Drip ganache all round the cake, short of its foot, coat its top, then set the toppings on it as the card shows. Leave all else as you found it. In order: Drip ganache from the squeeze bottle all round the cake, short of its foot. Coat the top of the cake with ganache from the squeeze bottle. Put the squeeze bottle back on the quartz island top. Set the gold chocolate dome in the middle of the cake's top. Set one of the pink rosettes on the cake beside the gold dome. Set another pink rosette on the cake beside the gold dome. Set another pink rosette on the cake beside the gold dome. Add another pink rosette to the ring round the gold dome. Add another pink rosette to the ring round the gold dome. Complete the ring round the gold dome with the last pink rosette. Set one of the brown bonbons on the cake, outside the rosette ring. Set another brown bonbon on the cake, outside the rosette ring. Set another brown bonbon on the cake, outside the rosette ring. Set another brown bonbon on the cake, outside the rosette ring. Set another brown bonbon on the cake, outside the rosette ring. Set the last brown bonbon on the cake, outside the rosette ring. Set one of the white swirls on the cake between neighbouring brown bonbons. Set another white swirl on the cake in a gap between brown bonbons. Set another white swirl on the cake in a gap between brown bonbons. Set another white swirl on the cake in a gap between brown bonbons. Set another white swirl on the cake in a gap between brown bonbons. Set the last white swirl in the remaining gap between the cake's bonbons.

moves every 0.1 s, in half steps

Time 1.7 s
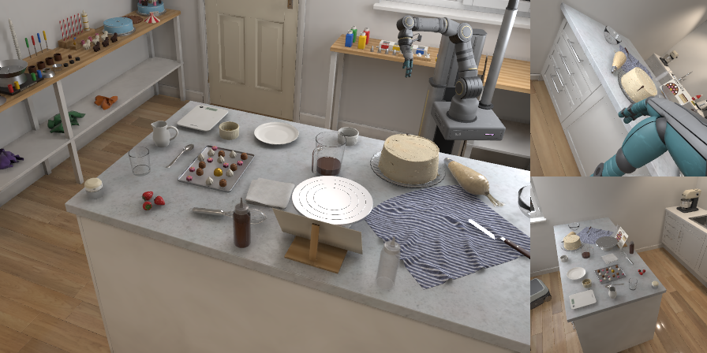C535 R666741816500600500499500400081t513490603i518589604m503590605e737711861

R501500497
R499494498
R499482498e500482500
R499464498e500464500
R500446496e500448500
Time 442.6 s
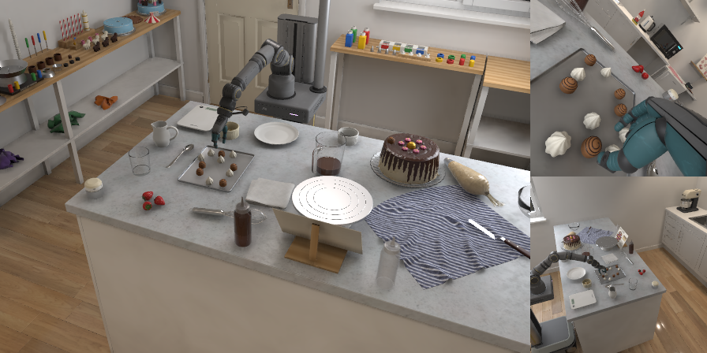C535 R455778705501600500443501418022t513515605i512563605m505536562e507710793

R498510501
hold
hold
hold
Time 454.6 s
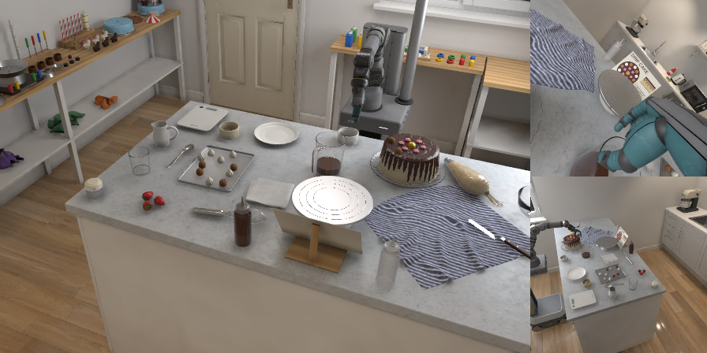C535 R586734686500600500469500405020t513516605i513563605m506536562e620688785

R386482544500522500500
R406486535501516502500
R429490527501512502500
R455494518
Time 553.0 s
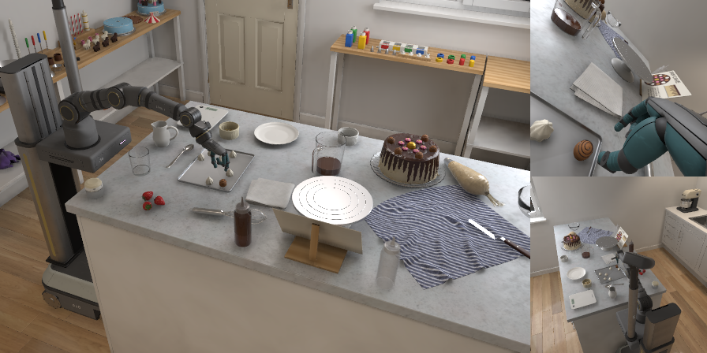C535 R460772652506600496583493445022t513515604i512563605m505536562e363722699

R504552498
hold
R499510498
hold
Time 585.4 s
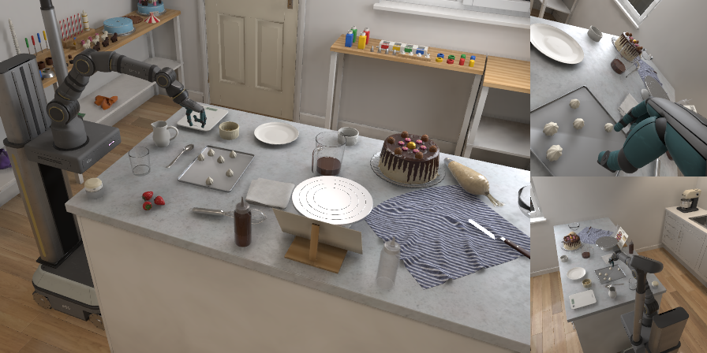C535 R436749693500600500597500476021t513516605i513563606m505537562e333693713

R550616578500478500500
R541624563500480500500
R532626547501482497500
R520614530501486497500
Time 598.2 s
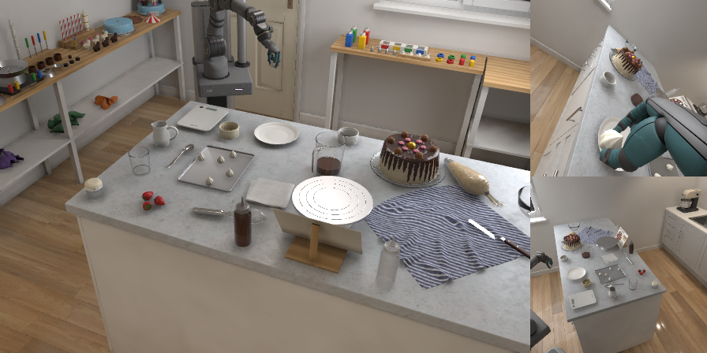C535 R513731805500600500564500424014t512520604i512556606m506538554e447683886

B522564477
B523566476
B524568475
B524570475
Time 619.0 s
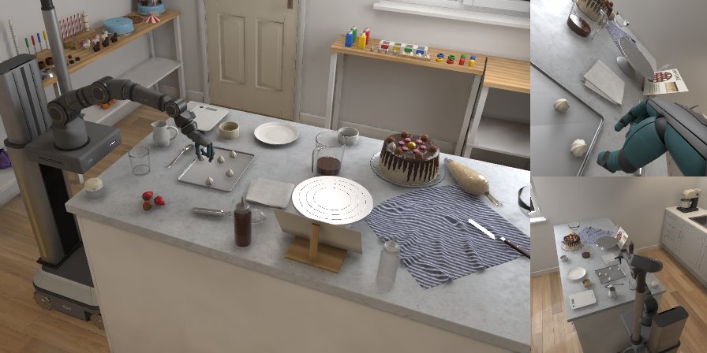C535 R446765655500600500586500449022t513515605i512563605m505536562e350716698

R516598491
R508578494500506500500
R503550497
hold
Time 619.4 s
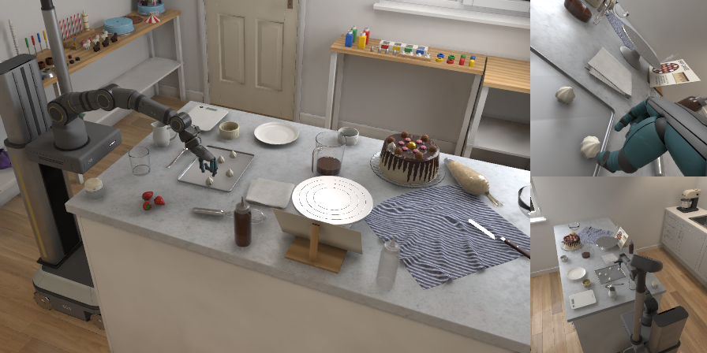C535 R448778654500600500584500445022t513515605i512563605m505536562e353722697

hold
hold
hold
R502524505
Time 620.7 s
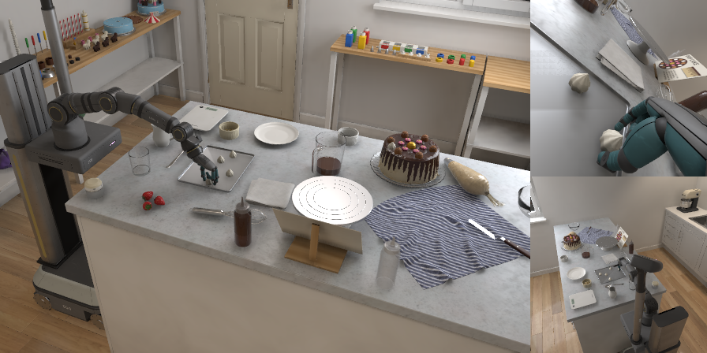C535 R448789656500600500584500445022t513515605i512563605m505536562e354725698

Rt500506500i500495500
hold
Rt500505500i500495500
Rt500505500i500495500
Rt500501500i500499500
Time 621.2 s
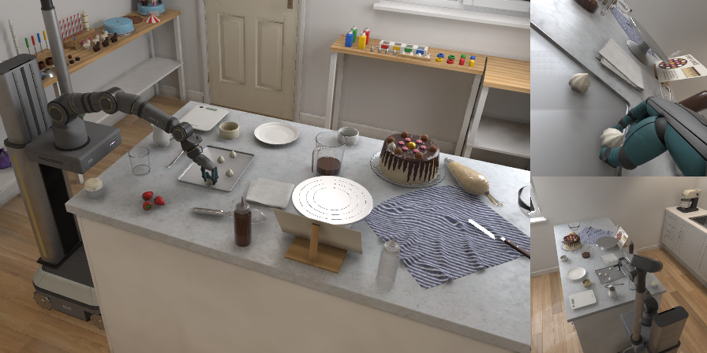C535 R448788656500600500584500445014t513521605i513559606m505536562e354725698

Rt500505499i501495499m500501499
Rt500506498i501494498m501500497
Rt500508498i501492498
R500500500m500500497
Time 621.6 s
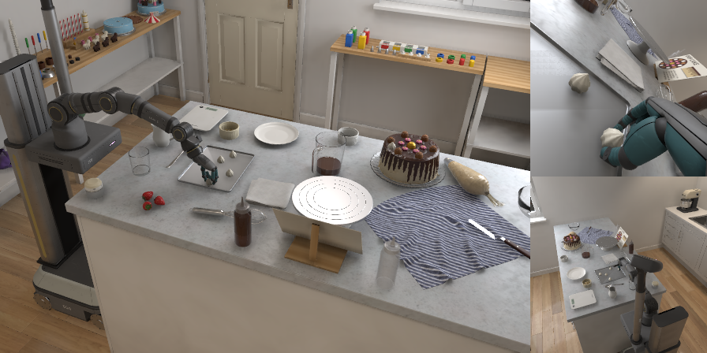C535 R448789656500600500584500445013t513522604i513558605m506536559e354725698

Rm500500497
hold
Rm500500497
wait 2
R499476498
R498450501t501507499m500501499
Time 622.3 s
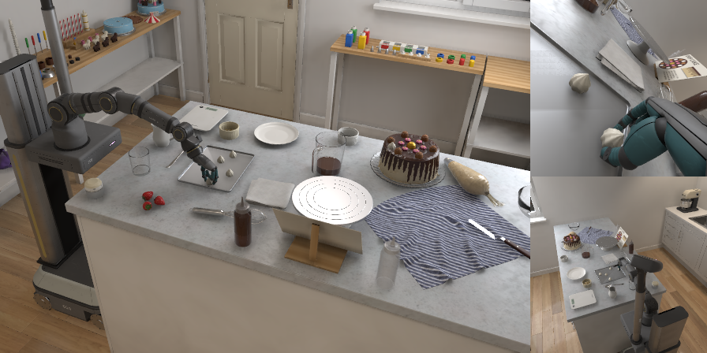C535 R448788656500600500584500445013t513522604i513558605m505536555e354725698

R496414506500498500500
R492390517500494500500
R486378537500488500500
R478378558500482500500
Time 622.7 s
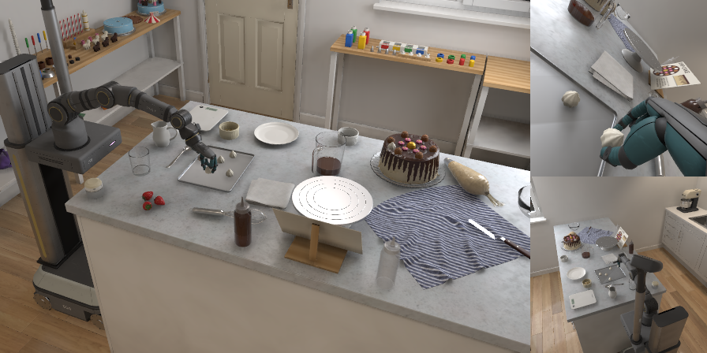C535 R448774658500600500585500447013t513522605i513558605m505537554e352718699

R470386579500476500500
R463396593500472500500
R457408605500470500500
R456418612500466500500
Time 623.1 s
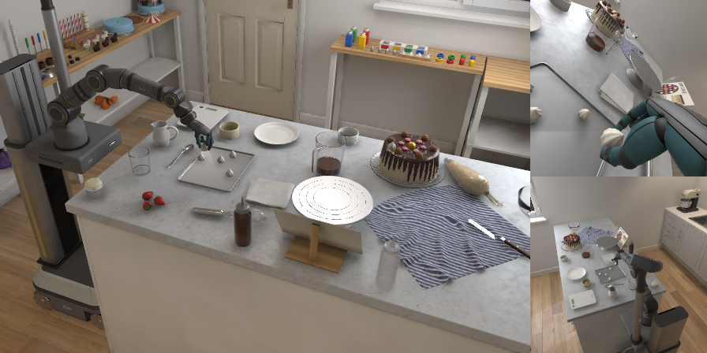C535 R443757671501600500591499459013t513522605i513558605m505537554e343703705

R454426619501464502500
R453432621501462502500
R452438624501460502500
R451444625500460500500
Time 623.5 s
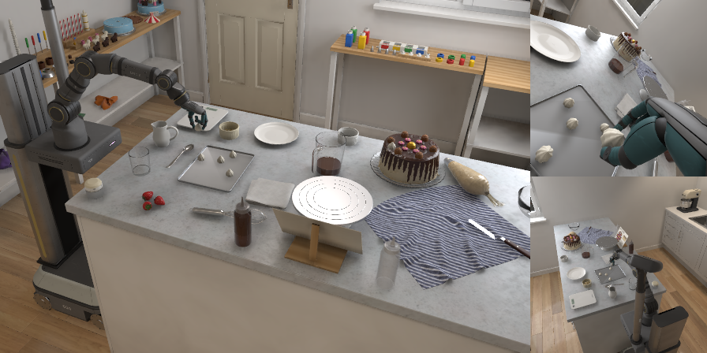C535 R436746690500600500598500478013t513522605i513558605m505537554e333693710

R450448628500460500500
R450452629501462502500
R450456629501464502500
R450460629501466502500
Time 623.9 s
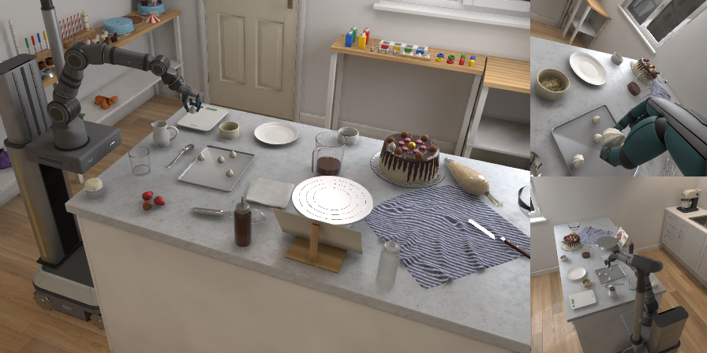C535 R428738710500600500600500499013t513522605i513558605m505537554e323687714

R450462628501470502500
R452466622500474500500
R458472606502480499500
R468480584502486499500
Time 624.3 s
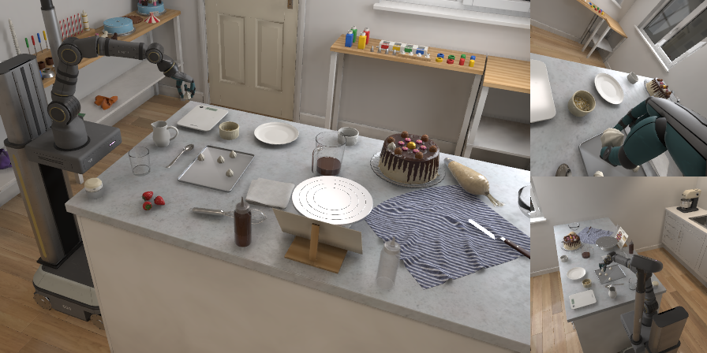C535 R420733730501600499599500514013t513522605i513558605m505537554e316684718

R480488553
R490494526501496502500
Rt502508498
hold
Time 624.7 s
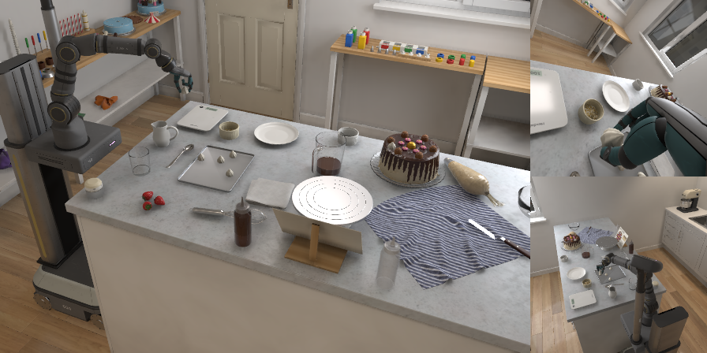C535 R418731737500600500598500517013t513522605i513558605m505537554e315683720

hold
hold
B500501499
B498504497
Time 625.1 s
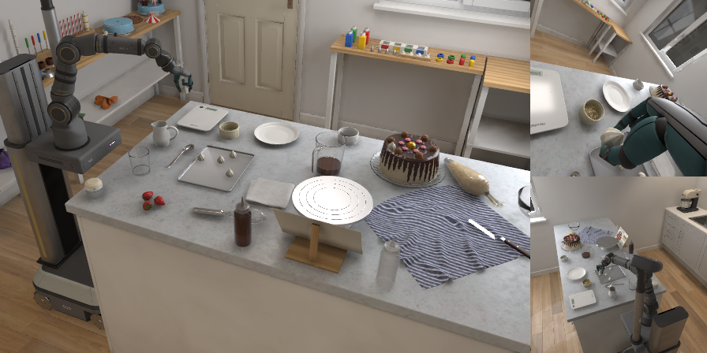C535 R418731737500600500598500517013t514522605i513558605m505537554e315683720

B496509495
B494515492
B493520489
Rt500507498 B491525485
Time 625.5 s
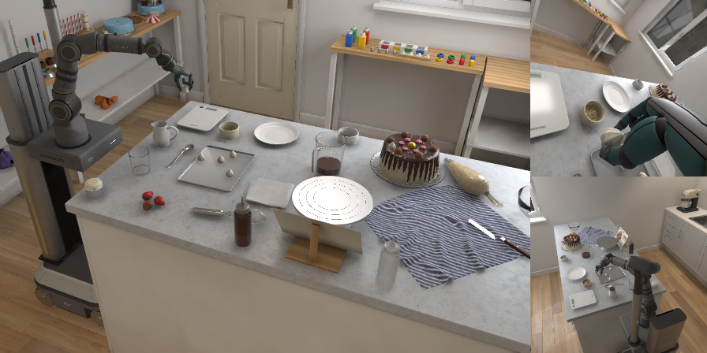C535 R418731740500600500599500515013t514522605i513558605m505537554e315683725

B489530482
B487534480
B485538478
B484543475
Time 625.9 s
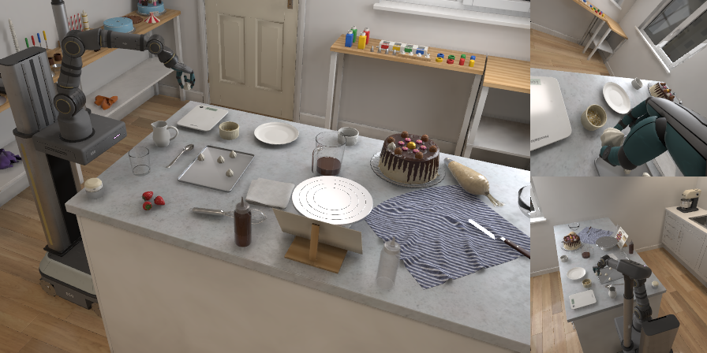C535 R419731747500600500600500509013t514522604i513558605m505537554e315683738

B483547472
B481551470
B480554468
B479558466
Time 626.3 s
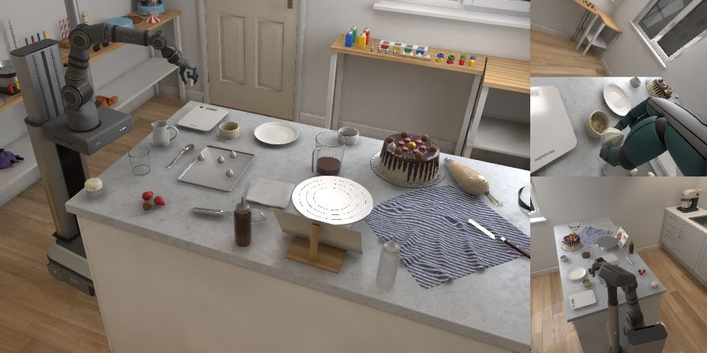C535 R421731757500600500600500501013t514522604i513558605m505537554e317683758

B478561465
B477563463
B477565462
B476567460
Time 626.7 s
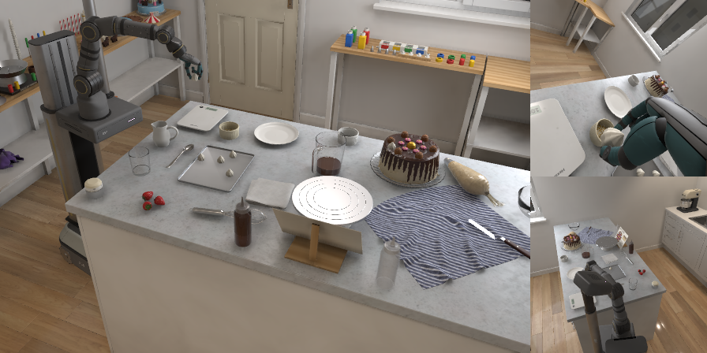C535 R425731770500600500599500490013t514522604i513558605m505537554e321683782

B475569460
B475571459
B475572458
Rt499507499 B475572458
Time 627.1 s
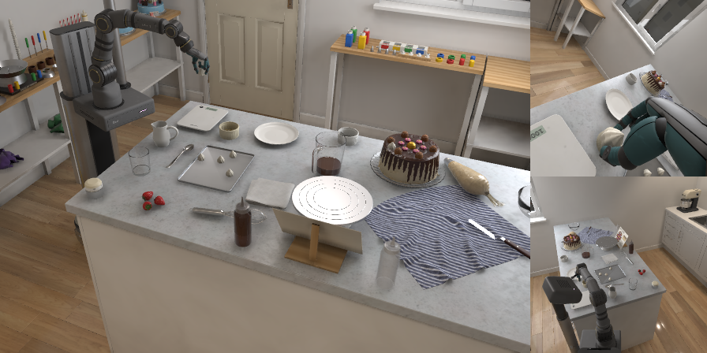C535 R431731785500600500597500478013t514522604i513558605m505537554e330683809

B474572458
B474572458
B475571458
B476570459
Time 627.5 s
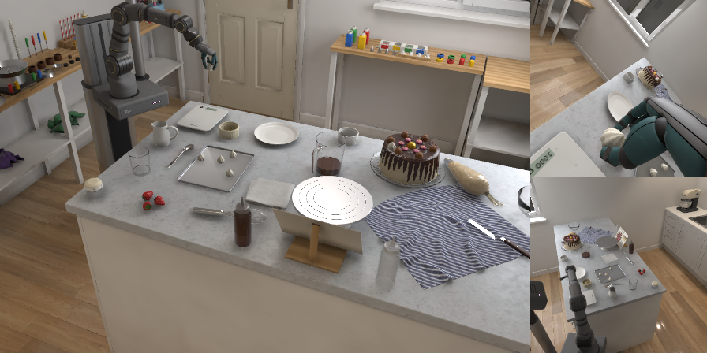C535 R439731798500600500594500466013t513522605i513558605m505537554e342683835

B476569460
B476567461
B476565462
B477563463
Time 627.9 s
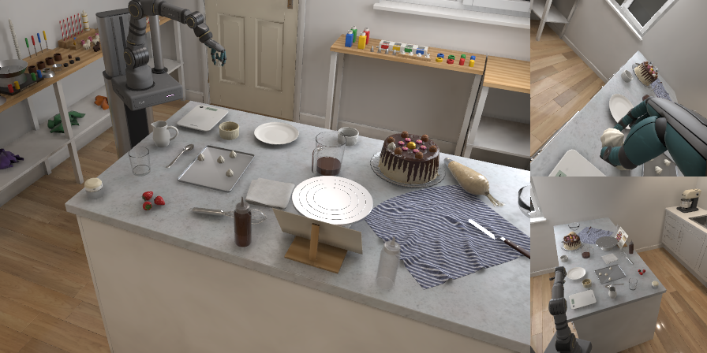C535 R449731810500600500589500455013t513522605i513558605m505537554e356683857

B479560465
B480557467
B481553469
B481550470
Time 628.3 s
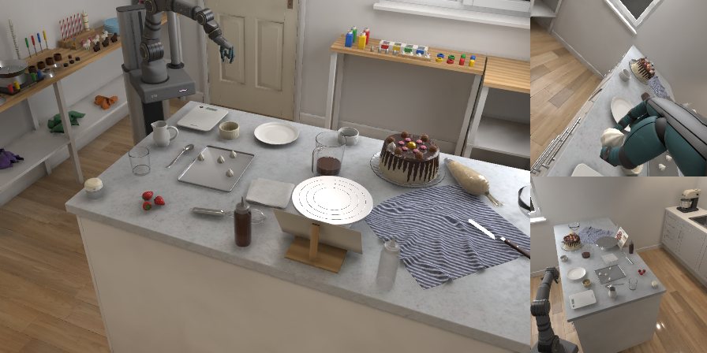C535 R458731818500600500584500446013t513522605i513558605m505537554e370683875

B483546473
B484542475
B486537478
B488533481
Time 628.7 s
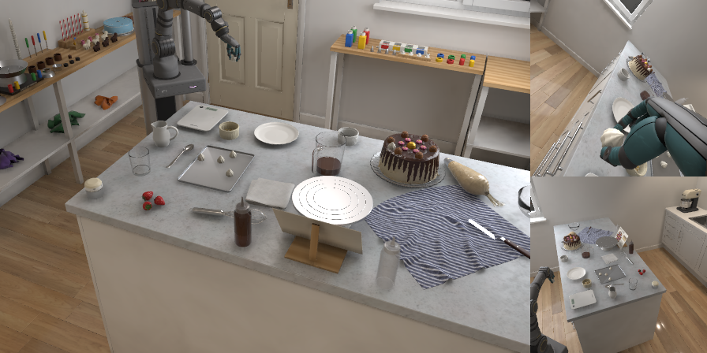C535 R464731825500600500580500440013t513522605i513558605m505537554e381683888

B490528484
B491523486
B492518489
B494514492
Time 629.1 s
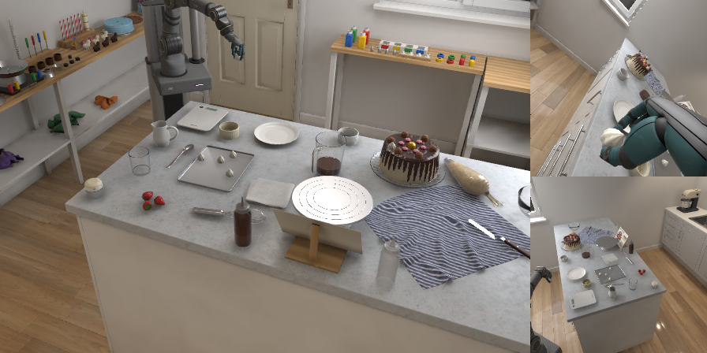C535 R469731828500600500578500437013t513522605i513558605m505537554e388683895

B497509495
hold
hold
Rt501507498
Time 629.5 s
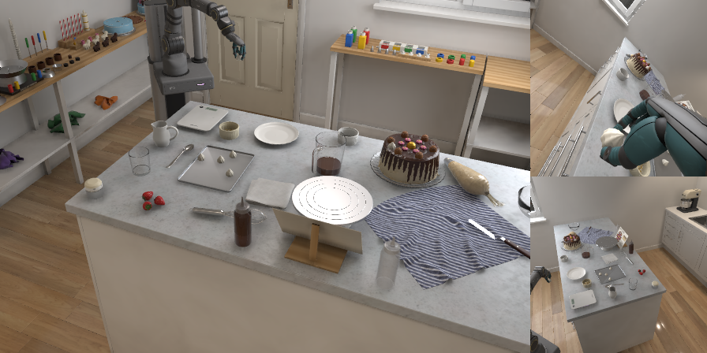C535 R470731828500600500577500436013t513522605i513558605m505537554e390683896

hold
hold
B500501500
B501504498
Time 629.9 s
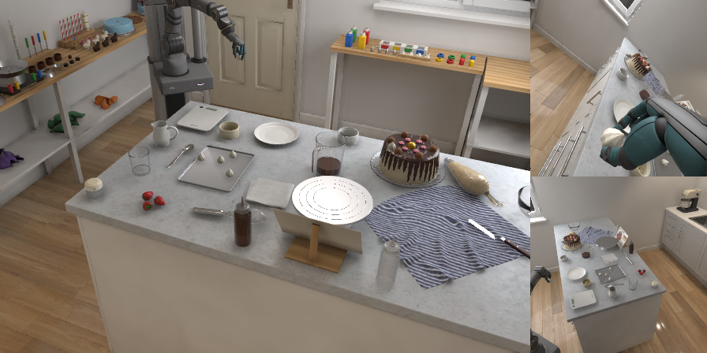C535 R470731828500600500577500436013t513522604i513558605m505537554e390683896

B503508497
B505513495
B506517493
B507521491
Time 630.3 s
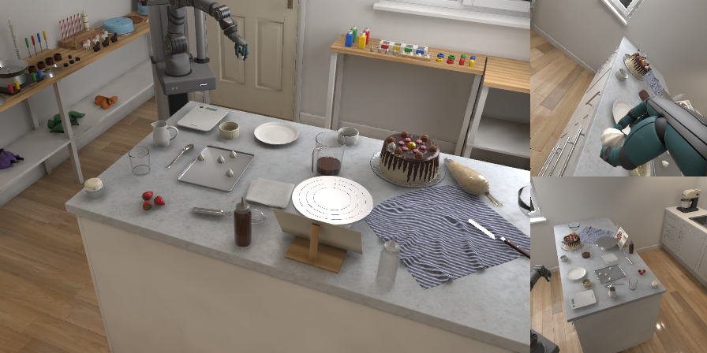C535 R473731827500600500576500435013t513522604i513558605m505537554e395683896

B509525490
B510529488
B512533487
B513537485
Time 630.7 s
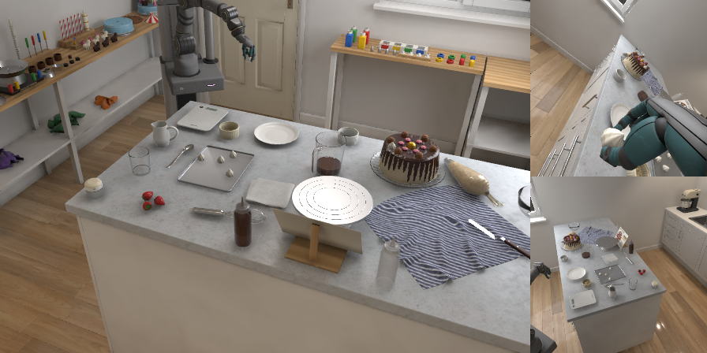C535 R483731823500600500574500432013t513522604i513558605m505537554e406683895

B514541483
B516544482
B517548481
B518551480
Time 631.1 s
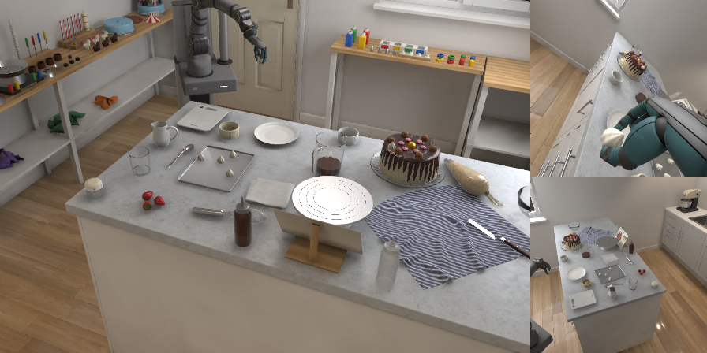C535 R497731817500600500570500429013t513522604i513558605m505537554e425683892

R499500498 B519554478
B521556477
B522559476
B523562475
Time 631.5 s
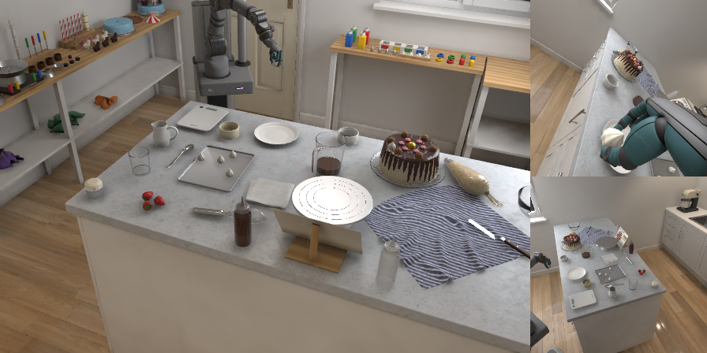C535 R515731808500600500565500424013t513522604i513558605m505537554e448683888

B523564474
B524566473
B525567472
B526569472
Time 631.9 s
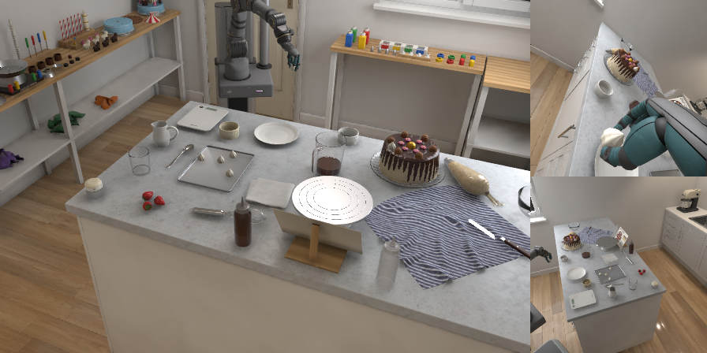C535 R535731796500600500559500419013t513522604i513558605m505537554e474683881

B526570471
B526571471
B526572471
B526572471
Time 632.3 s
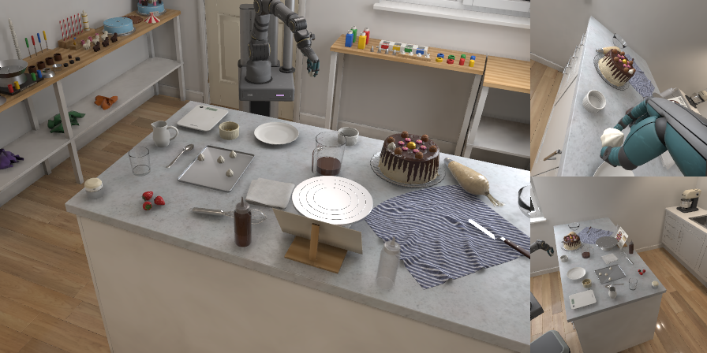C535 R555731782500600500552500414013t513522604i513558605m505537554e502683872

B527572470
B527572470
B527572471
B526572471
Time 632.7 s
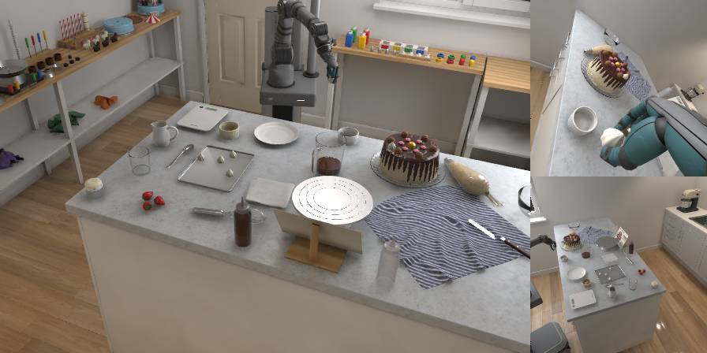C535 R575731765500600500544500410013t513522604i513558605m505537554e530683859

B526571471
Rt502507499 B526570471
B525568472
B524567473
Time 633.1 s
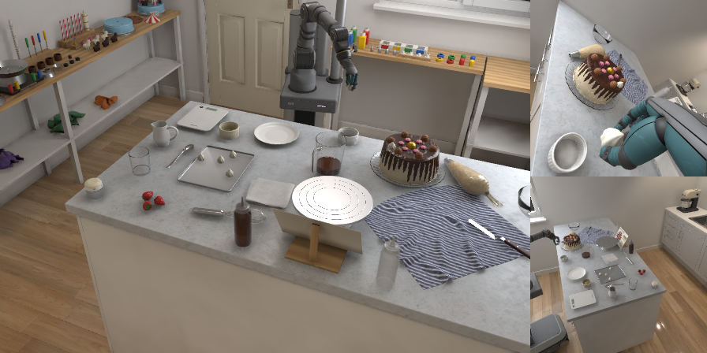C535 R592731747500600500536500407013t514522605i513558605m505537554e555683845

B524565474
B523563475
B522560475
B521558476
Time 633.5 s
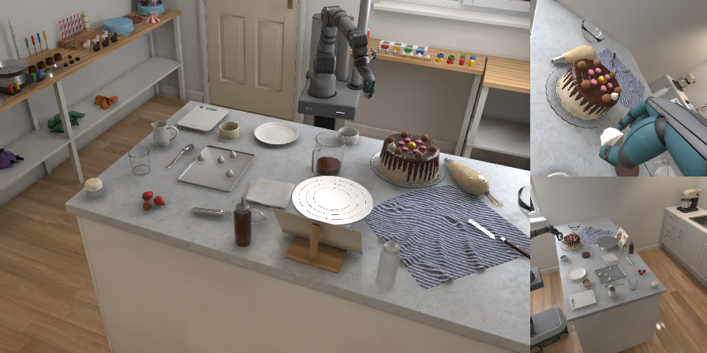C535 R607731730500600500529500404013t514522605i513558605m505537554e578683830

B520555477
B519552479
B518549480
B517547481
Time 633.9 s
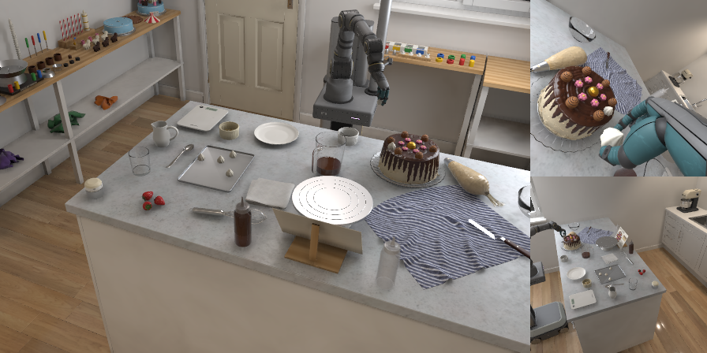C535 R618731714500600500523500403013t514522605i513558605m505537554e595683816

Rt499507498 B515543483
B514539484
B512535486
B511531487
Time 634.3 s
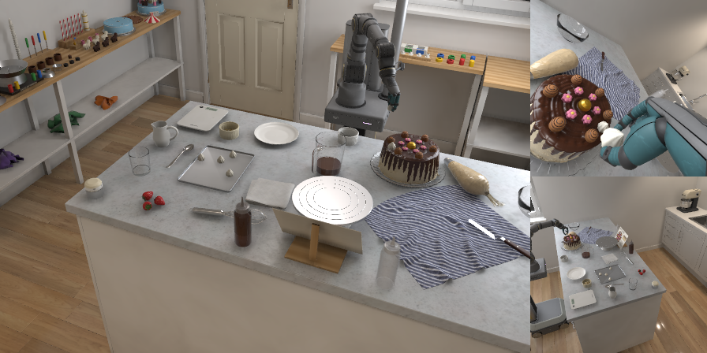C535 R625731702500600500518500402013t513522604i513558605m505537554e608683805

B510527489
B508524490
B507520492
B505515494
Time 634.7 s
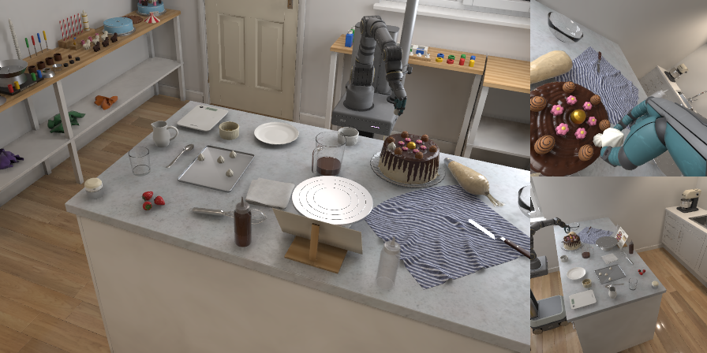C535 R630731695500600500515500401013t513522604i513558605m505537554e615683798

B504510496
B502506498
hold
hold
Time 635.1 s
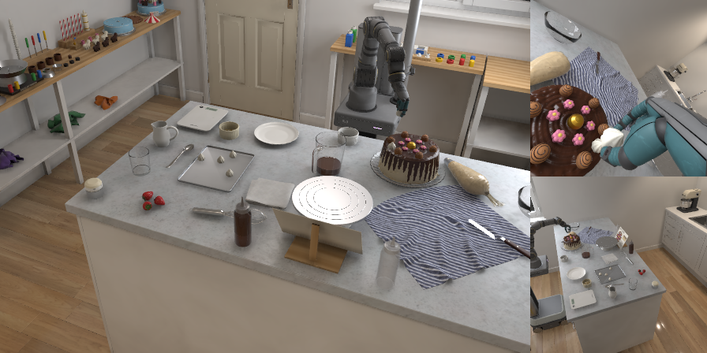C535 R631731693500600500514500401013t513522604i513558605m505537554e617683796

hold
hold
R503504481
R506510460
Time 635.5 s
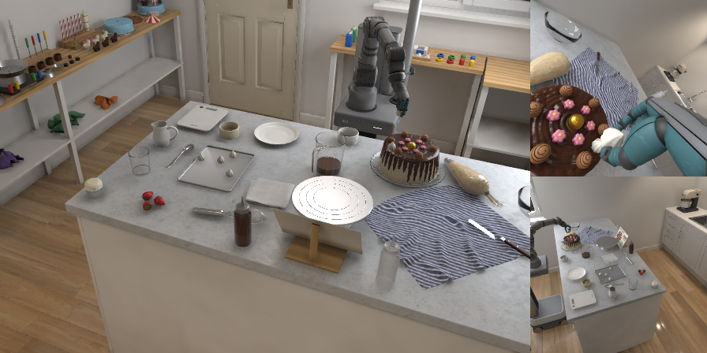C535 R631731692500600500514500401013t513522604i513558605m505537554e617683796

R512520429
R518530407500502500500
R520544393
R523556389
